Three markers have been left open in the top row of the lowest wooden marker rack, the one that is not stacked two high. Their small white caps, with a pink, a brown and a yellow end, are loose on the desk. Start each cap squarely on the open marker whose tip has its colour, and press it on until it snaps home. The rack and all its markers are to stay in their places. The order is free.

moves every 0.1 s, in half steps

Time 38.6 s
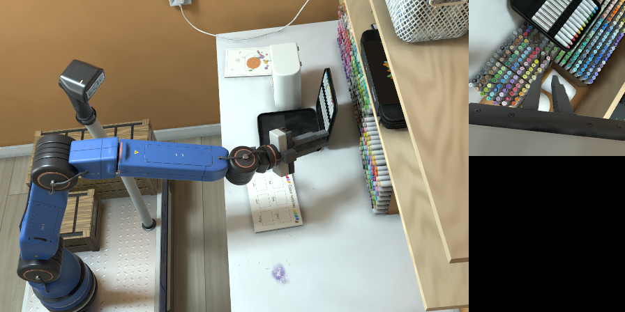C554 R536832503587523545499412547021

hold
hold
hold
hold
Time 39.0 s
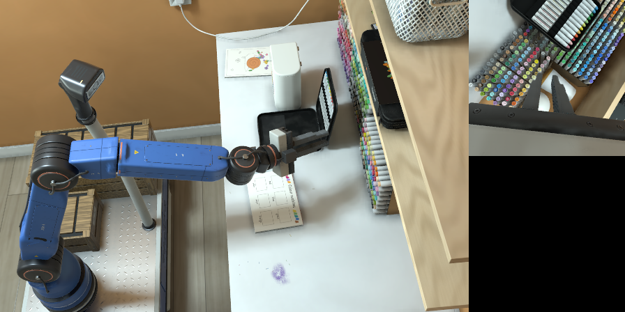C554 R536832503587523545499412547021

done
